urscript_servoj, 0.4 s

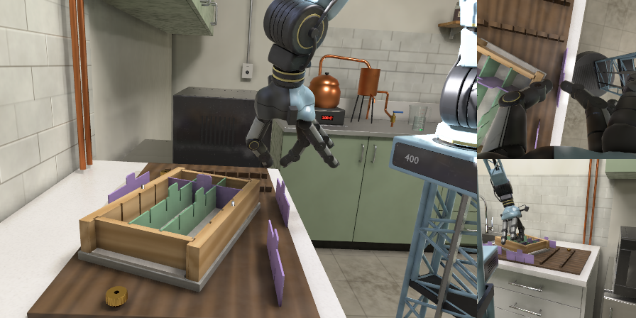R joints -15 17 -26 131 160 -41 22, 475 -152 141, -16 -32 -93, -95 30 6, 14, tips 0 -19 175, 30 124 157, 0 18 178, -30 116 165. Torso joints 561. Camera 865 461 331, -42 -87 -26, -90 42 6
servoj([-0.2645, 0.2948, -0.4485, 2.2913, 2.7987, -0.7200, 0.3897])
rq_move(232)
set_thumb([0.000, -0.019, 0.175])
set_index([0.030, 0.124, 0.157])
set_middle([0.000, 0.018, 0.178])
set_ring([-0.030, 0.116, 0.165])
set_torso([0.561])

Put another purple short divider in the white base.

servoj([-0.1161, 0.3168, -0.3250, 2.3092, 2.8562, -0.7149, 0.4491])
set_index([0.030, 0.125, 0.157])
set_middle([0.000, 0.017, 0.178])
set_ring([-0.030, 0.122, 0.160])
